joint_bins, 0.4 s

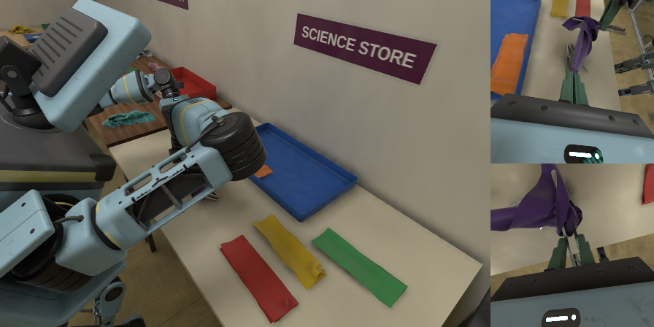R joints 143 17 -110 109 107 -71 95, 431 -32 142, 1 1 -100, -16 -99 -1, 22. L joints 97 46 -56 84 120 -83 -65, 548 178 178, -14 -78 -61, -98 18 0, 2. Torso joints 367. Base. Camera 119 -638 714, 53 58 -62, 75 -66 2

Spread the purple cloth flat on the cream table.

128 128 128 128 128 128 128 30 128 130 130 124 129 124 124 0 128 128 128 128
